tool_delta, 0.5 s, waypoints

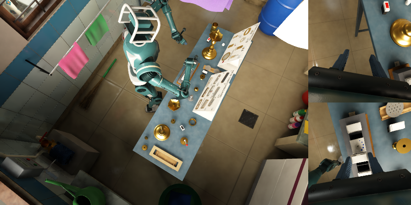R 240 1577 847, 14 96 24, 86 0 -51, 44. L 199 1564 1133, 44 85 30, 57 0 -82, 56. Base. Camera 2437, -6 95 31, 100 6 0

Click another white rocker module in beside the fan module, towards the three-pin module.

R495500506500500500494 L500500500500500500500 B500500500
